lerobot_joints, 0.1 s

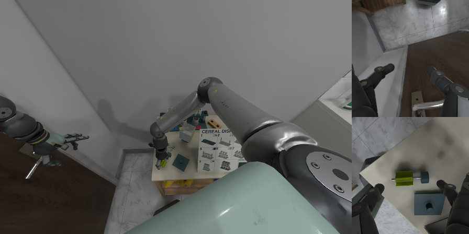R joints 84 17 -127 98 -52 -12 -139, 434 -88 59, 0 0 -100, 63 -78 0, 101, tips 0 -61 145, 23 101 131, 0 59 147, -23 103 129. L joints 107 48 -119 94 -74 10 92, 554 333 277, 0 0 -100, -74 68 0, 60, tips 0 40 145, 23 -103 129, 0 -38 147, -23 -102 129. Torso joints 835. Base. Head -25 48. Camera 128 -32 810, 60 -28 -75, -42 -91 0
{"right_j1.pos": 83.7, "right_j2.pos": 16.6, "right_j3.pos": -126.7, "right_j4.pos": 98.0, "right_j5.pos": -52.3, "right_j6.pos": -11.5, "right_j7.pos": -139.2, "right_grip.pos": 80, "right_thumb_x.pos": 0.0, "right_thumb_y.pos": -60.6, "right_thumb_z.pos": 145.1, "right_index_x.pos": 23.0, "right_index_y.pos": 100.9, "right_index_z.pos": 130.7, "right_middle_x.pos": 0.0, "right_middle_y.pos": 58.6, "right_middle_z.pos": 147.0, "right_ring_x.pos": -23.0, "right_ring_y.pos": 102.9, "right_ring_z.pos": 128.7, "left_j1.pos": 107.2, "left_j2.pos": 48.2, "left_j3.pos": -118.7, "left_j4.pos": 93.7, "left_j5.pos": -73.7, "left_j6.pos": 10.1, "left_j7.pos": 91.6, "left_grip.pos": 48, "left_thumb_x.pos": 0.0, "left_thumb_y.pos": 39.8, "left_thumb_z.pos": 144.7, "left_index_x.pos": 23.0, "left_index_y.pos": -102.5, "left_index_z.pos": 129.1, "left_middle_x.pos": 0.0, "left_middle_y.pos": -38.3, "left_middle_z.pos": 146.7, "left_ring_x.pos": -23.0, "left_ring_y.pos": -102.2, "left_ring_z.pos": 129.0, "t1.pos": 835.5, "forward.pos": 0.0, "left.pos": 0.0, "turn_left.pos": 0.0, "pan.pos": -24.8, "tilt.pos": 48.1}

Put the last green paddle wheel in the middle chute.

{"right_j1.pos": 83.3, "right_j2.pos": 16.6, "right_j3.pos": -126.9, "right_j4.pos": 97.7, "right_j5.pos": -52.0, "right_j6.pos": -11.7, "right_j7.pos": -139.4, "right_grip.pos": 81, "right_thumb_x.pos": 0.0, "right_thumb_y.pos": -60.4, "right_thumb_z.pos": 145.1, "right_index_x.pos": 23.0, "right_index_y.pos": 103.2, "right_index_z.pos": 128.5, "right_middle_x.pos": 0.0, "right_middle_y.pos": 58.9, "right_middle_z.pos": 146.9, "right_ring_x.pos": -23.0, "right_ring_y.pos": 102.6, "right_ring_z.pos": 129.4, "left_j1.pos": 107.2, "left_j2.pos": 48.2, "left_j3.pos": -118.7, "left_j4.pos": 93.7, "left_j5.pos": -73.7, "left_j6.pos": 10.1, "left_j7.pos": 91.6, "left_grip.pos": 49, "left_thumb_x.pos": 0.0, "left_thumb_y.pos": 40.1, "left_thumb_z.pos": 144.7, "left_index_x.pos": 23.0, "left_index_y.pos": -101.7, "left_index_z.pos": 129.9, "left_middle_x.pos": 0.0, "left_middle_y.pos": -38.6, "left_middle_z.pos": 146.7, "left_ring_x.pos": -23.0, "left_ring_y.pos": -102.2, "left_ring_z.pos": 129.0, "t1.pos": 835.5, "forward.pos": 0.0, "left.pos": 0.1, "turn_left.pos": 0.0, "pan.pos": -24.7, "tilt.pos": 48.1}
